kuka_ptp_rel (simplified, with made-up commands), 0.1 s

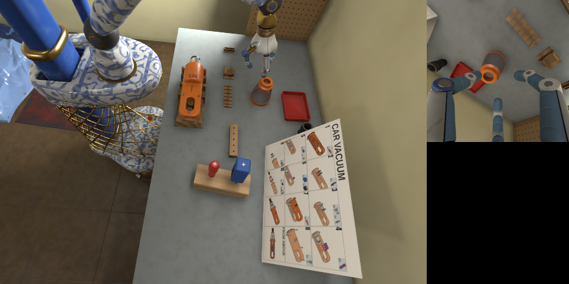R joints 7 35 11 76 -10 60 -97, 640 -12 958, 17 -4 -98, -21 98 -8, 65, tips 0 -40 146, 35 21 146, -35 20 146. Torso joints 469. Base. Camera 435 -658 1582, 5 44 -90, 100 5 8

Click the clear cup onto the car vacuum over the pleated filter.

PTP_REL {A1 2.04, A2 2.55, A3 1.24, A4 -3.74, A5 2.20, A6 1.60, A7 -2.80}
GRIP(65.1)
